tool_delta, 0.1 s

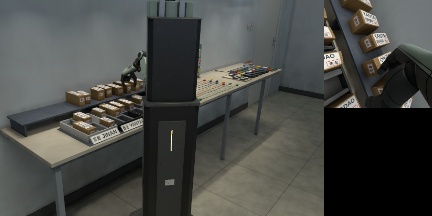R -230 570 2099, 5 96 29, -98 0 20, 40, tips 19 16 149, 19 97 150, 8 53 89, -13 48 80. Base. Camera 666, 1 34 94, 100 -3 0

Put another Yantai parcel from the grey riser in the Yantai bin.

R501514494505505517499t500500500i500500500m500500500r500500500 B500500500
